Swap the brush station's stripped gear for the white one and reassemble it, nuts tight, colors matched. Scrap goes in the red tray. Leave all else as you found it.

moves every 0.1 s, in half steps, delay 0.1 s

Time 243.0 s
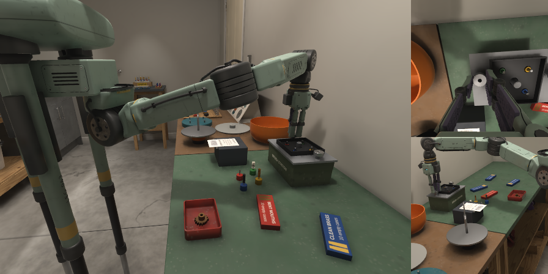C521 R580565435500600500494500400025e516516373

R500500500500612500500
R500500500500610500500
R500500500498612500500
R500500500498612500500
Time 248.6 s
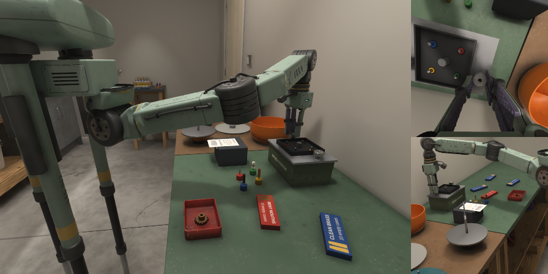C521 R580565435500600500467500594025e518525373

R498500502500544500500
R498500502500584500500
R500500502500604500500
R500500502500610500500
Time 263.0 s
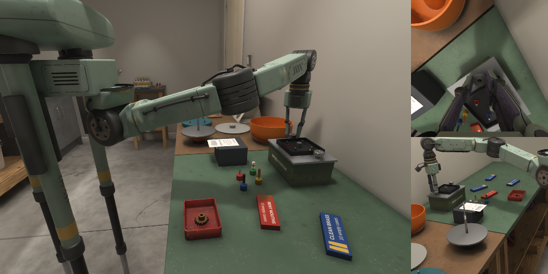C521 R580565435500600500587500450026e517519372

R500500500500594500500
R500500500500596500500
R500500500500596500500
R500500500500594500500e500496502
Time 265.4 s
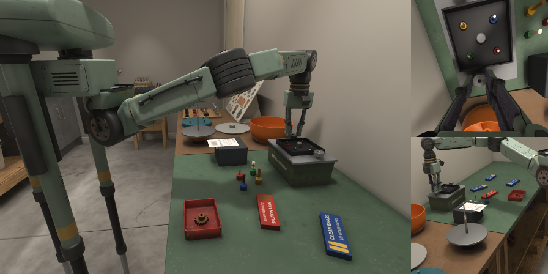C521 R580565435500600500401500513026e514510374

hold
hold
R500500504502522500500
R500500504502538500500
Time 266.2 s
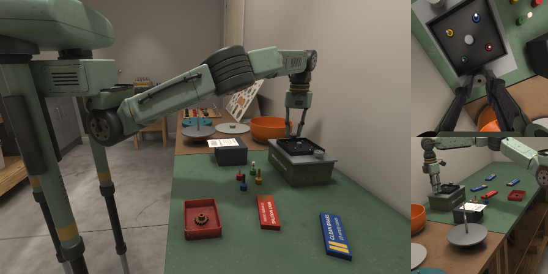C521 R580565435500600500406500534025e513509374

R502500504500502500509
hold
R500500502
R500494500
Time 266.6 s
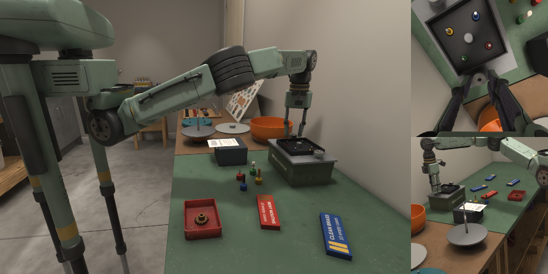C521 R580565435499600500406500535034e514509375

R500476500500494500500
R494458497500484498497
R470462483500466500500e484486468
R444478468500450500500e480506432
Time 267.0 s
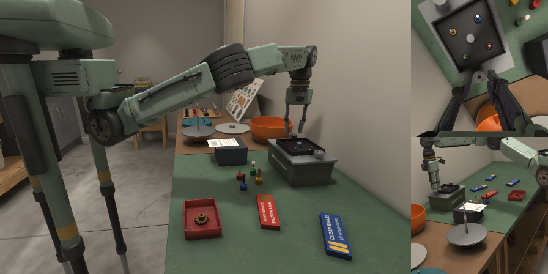C521 R580561435500600500405500530032e513507375

R425496456500440500500e472512410
R416504451500436500500
R410508448500434502500
R408514448500434502500
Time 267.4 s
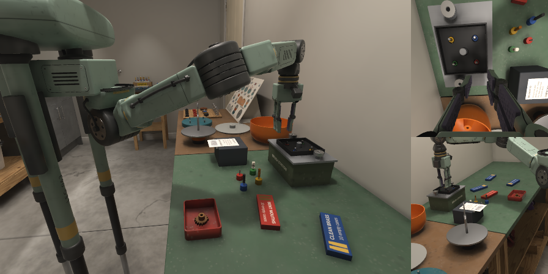C521 R565558427501600500401501489031e507507358

R412532451500432502500
R421548456500432504500
R434564463498436504500
R451568471498446502500e481552454
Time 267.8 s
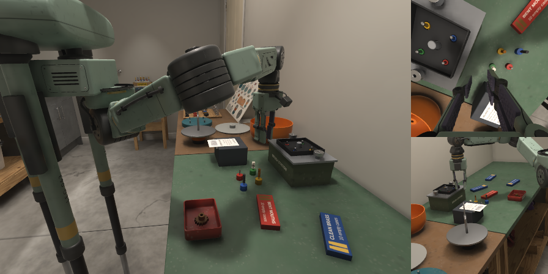C521 R549563417501600500414501448031e497511341

R468558483500462502500
R485542492500480502500
R494524497
hold
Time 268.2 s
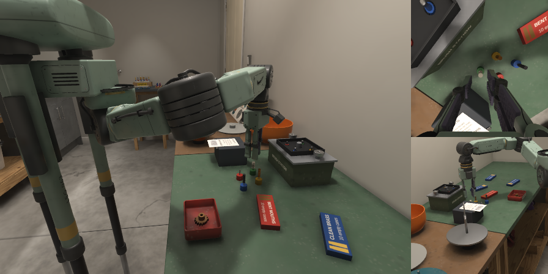C521 R540576412500600500438500422031e495520334

R500502500
hold
hold
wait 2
R500516500
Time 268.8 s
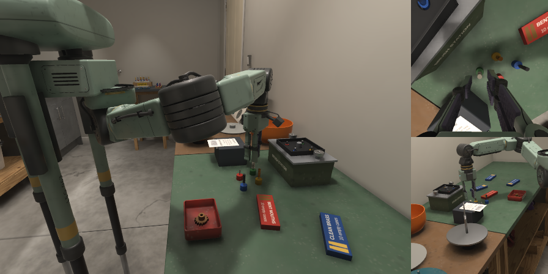C521 R539578412500600500438500422031e495521334

R500534502
R498544502
R500546500
R500540500
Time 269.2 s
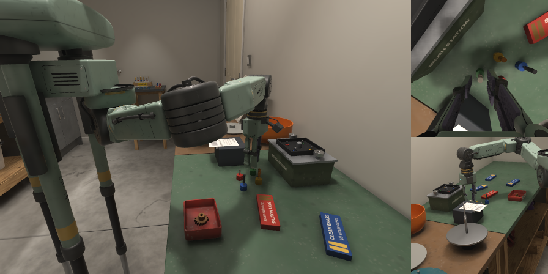C521 R539584412500600500438500422031e495523333

R500528500
R500516500
hold
R500500500
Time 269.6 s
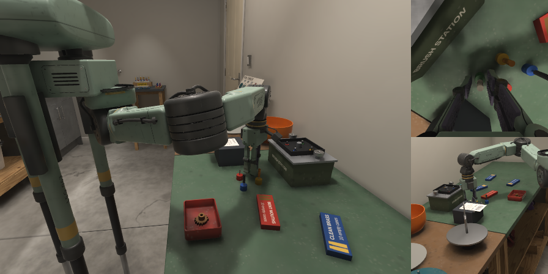C521 R539590412500600500438500422031e496526333

R500498500500500500469
hold
hold
hold
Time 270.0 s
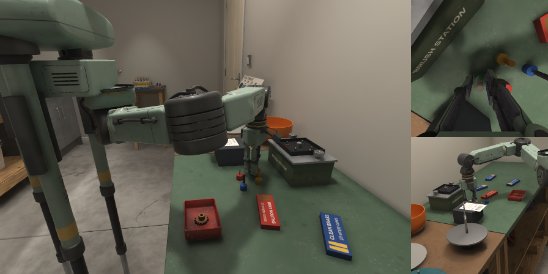C521 R539590412500600500438500422024e496526333

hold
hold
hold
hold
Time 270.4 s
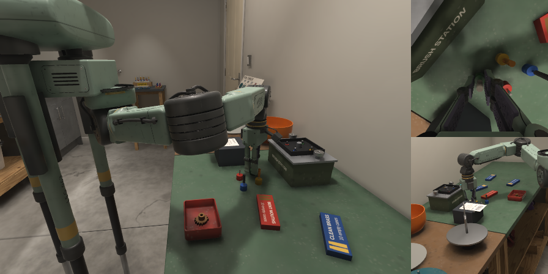C521 R539590412500600500438500422020e496526333

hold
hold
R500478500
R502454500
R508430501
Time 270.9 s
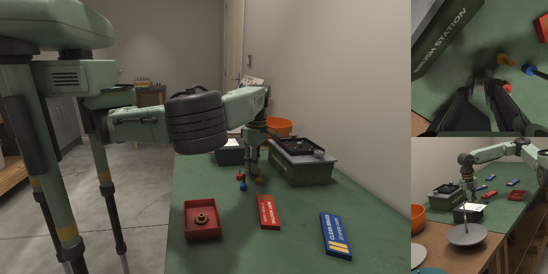C521 R539589412500600500438500422020e496525333

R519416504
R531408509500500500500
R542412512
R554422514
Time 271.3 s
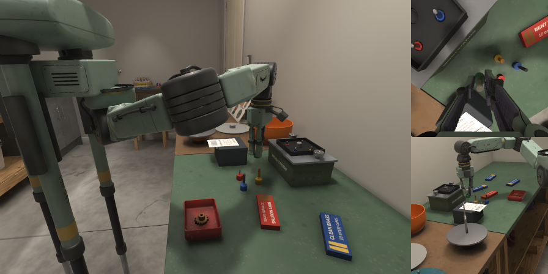C521 R543571413500600500438500422021e496517336

R566434515
R583450519e541490558
R591466520
R595478522
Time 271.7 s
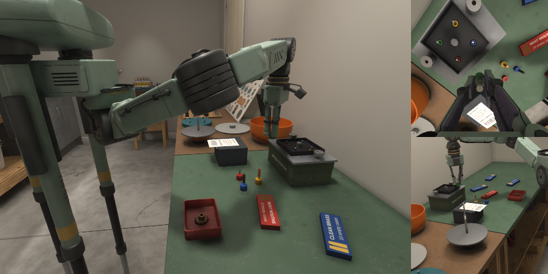C521 R557556416499600500438500422020e502512347

R597482522
R587484521
R576488518
R553500510
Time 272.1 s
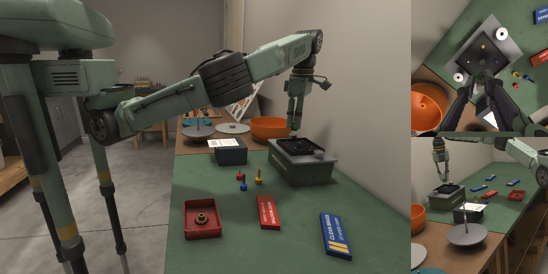C521 R576552421499600500438499422020e511512363

R531510505
R514512500
R504508502
hold
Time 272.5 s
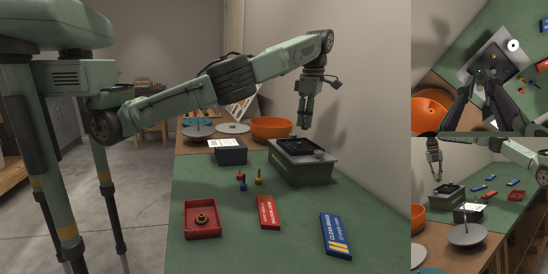C521 R584552423500600500438500422020e514513370

hold
hold
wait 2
R500520500
R500540500
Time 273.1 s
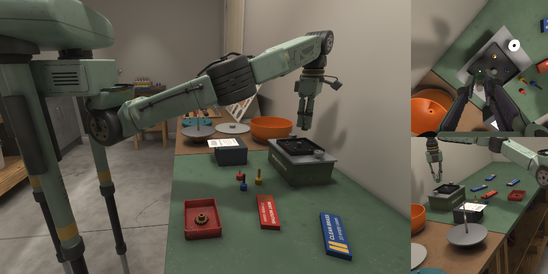C521 R584553423500600500438500422020e514513370

R500546500
R500540500
R500534500
R500526500
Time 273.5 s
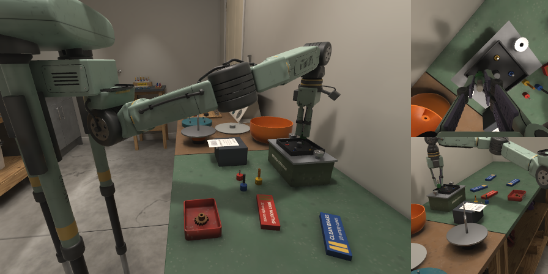C521 R584560423500600500438500422020e515517368

R500524502
R502528502
R502534502
R502538502
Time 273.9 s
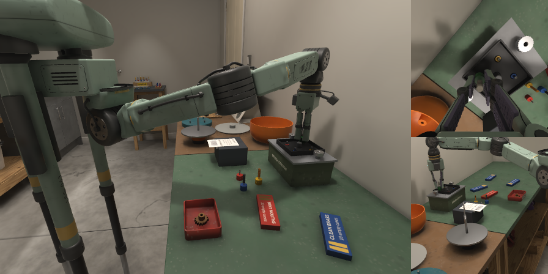C521 R584564423501600500438500422020e515518367

R502532502
hold
R502522502
R502512502
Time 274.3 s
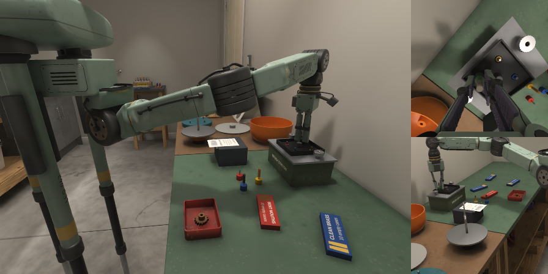C521 R584565423501600500438500422020e515519366

R502504502
R502498502
hold
hold
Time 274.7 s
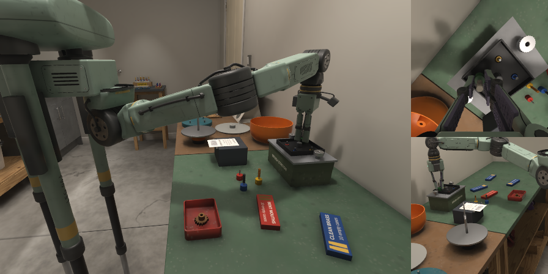C521 R584565423500600500438499422020e515519367

R500496502500500500511
hold
hold
hold
hold
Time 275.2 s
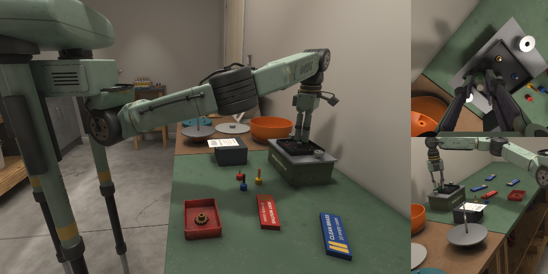C521 R584565423500600500438499422030e515518367

hold
R500488500
R500466500
R500438500
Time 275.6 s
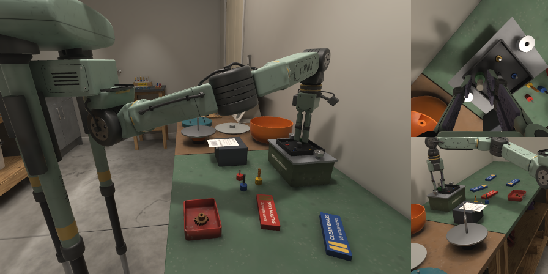C521 R584564423500600500438499422031e515518367

R498414498
R483412488
R455434473
R433468459
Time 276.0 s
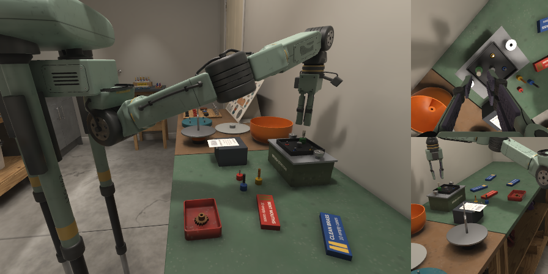C521 R583548422500600500438500422031e513510370

R418498451
R412522447e449508399
R412534447
R416544449
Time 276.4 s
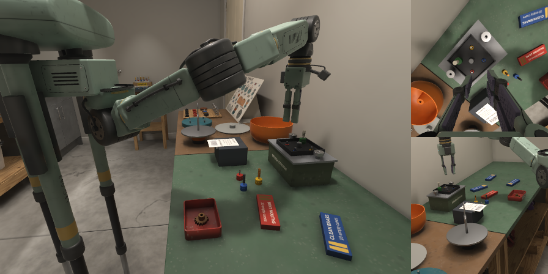C521 R569545414500600499438500422031e504508352

R420550452
R425562456
R436572463
R449584471
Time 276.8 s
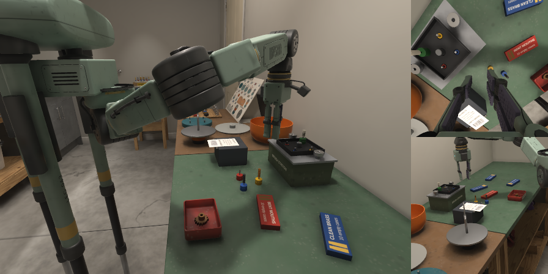C521 R550556402501600499438500422031e492512335

R462588480
R479574488
R491556493
R498532498
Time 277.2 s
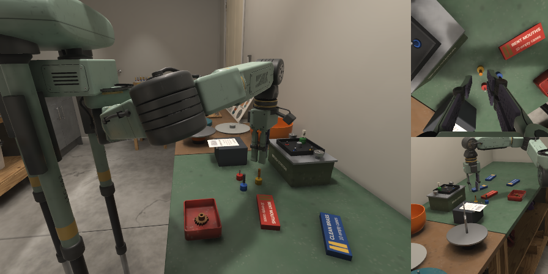C521 R541573397500600500438500422031e486519326

R498516500
hold
R500502500
Re502510498
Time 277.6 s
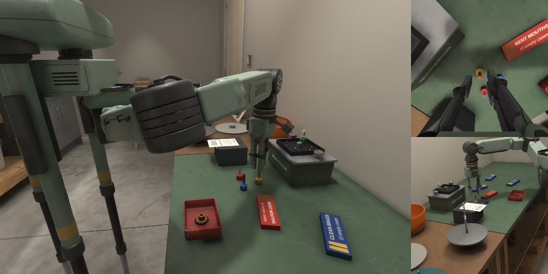C521 R541578397500600500438499422031e486521326

hold
hold
hold
R500516500
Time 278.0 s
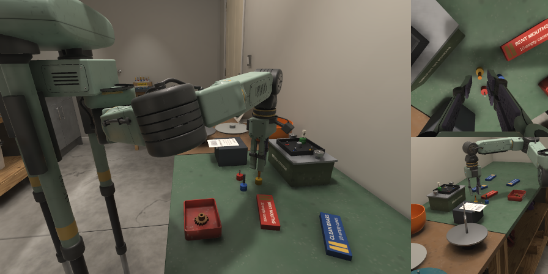C521 R541578397500600500438500422031e486523326

R500532500
R498544500
R498548500
R500540500
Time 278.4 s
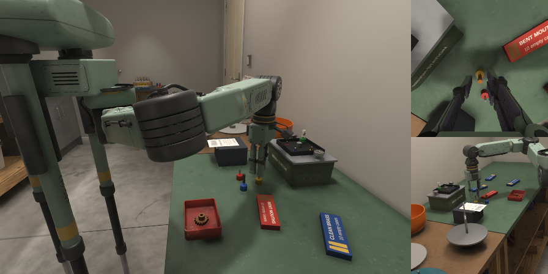C521 R541584397499600500438499422031e487525325

R500530502
R500514500
R500504500
hold
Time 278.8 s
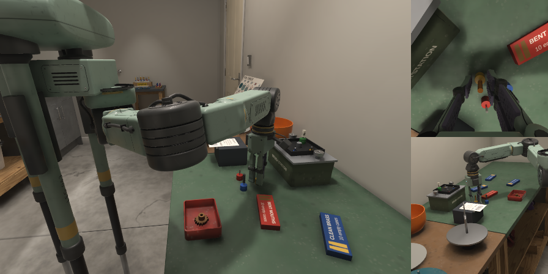C521 R541590397499600500438499422031e487528325

R500500500500500498469
hold
hold
hold
